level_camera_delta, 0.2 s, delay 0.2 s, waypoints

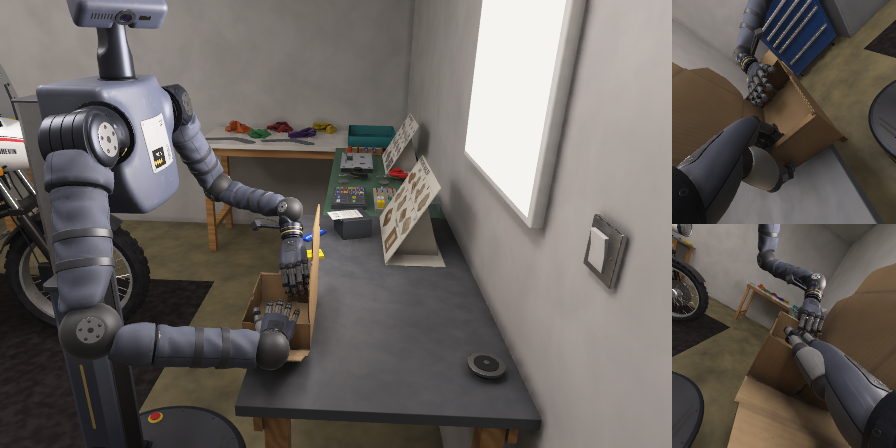R -147 680 941, -14 87 47, 8 -46 88, 30, tips 55 104 74, 27 144 97, 4 154 102, -18 145 98, -40 124 84. L -108 653 1155, 16 98 -8, 1 8 100, 20, tips 16 -34 122, 21 -70 125, 4 -69 126, -12 -72 121, -28 -67 109. Base. Camera 1487, 1 37 93, 100 -2 0

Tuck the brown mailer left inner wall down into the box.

R499505500500500500501t502499500i500500500m500499501r500499501l500499500 L501499504487500500484t501487496i499511497m500512496r500503500l500502500 B500500499
